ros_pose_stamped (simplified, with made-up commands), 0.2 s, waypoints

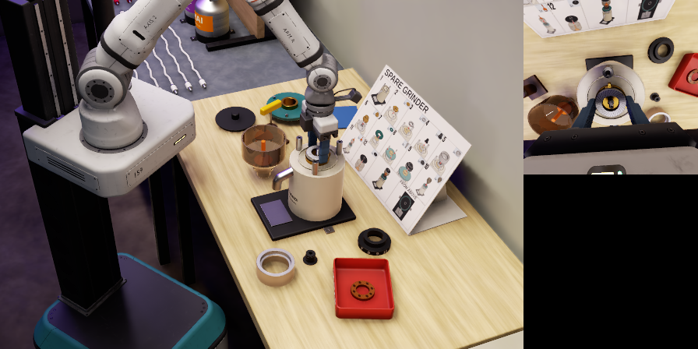R 485 262 189, 1 0 -100, 82 -57 0, 54. Base. Camera 1201 -1017 1343, -43 63 -64, 82 57 0
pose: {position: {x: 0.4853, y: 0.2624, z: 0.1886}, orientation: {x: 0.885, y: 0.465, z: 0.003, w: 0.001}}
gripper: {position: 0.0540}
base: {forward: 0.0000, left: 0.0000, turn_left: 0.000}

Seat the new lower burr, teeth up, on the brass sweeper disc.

pose: {position: {x: 0.4854, y: 0.2626, z: 0.1865}, orientation: {x: 0.885, y: 0.466, z: 0.003, w: 0.000}}
gripper: {position: 0.0441}
